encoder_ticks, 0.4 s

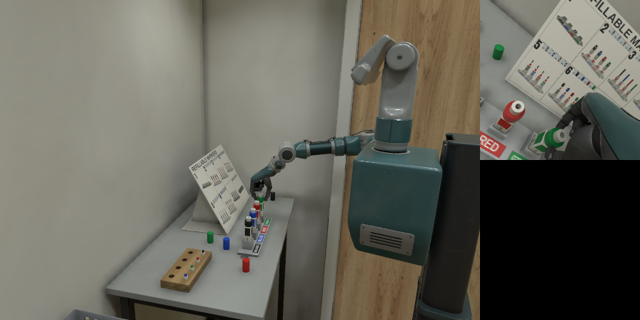R joints 77 79 -86 100 80 -46 9, 540 -366 114, -2 -2 -100, 97 25 -2, 16, tips 17 24 124, 15 65 125, 7 45 70, -10 41 62, -22 41 56. Torso joints 676. Base. Camera 1 799 617, 46 -85 -26, -88 -48 1
2929,2950,1066,3190,2955,1519,2156,16,17,24,124,15,65,125,7,45,70,-10,41,62,-22,41,56,676,0,0,2048

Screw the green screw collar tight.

2930,2949,1066,3189,2955,1518,2156,9,-2,30,124,32,60,125,7,45,70,-10,41,62,-21,41,55,676,0,0,2048
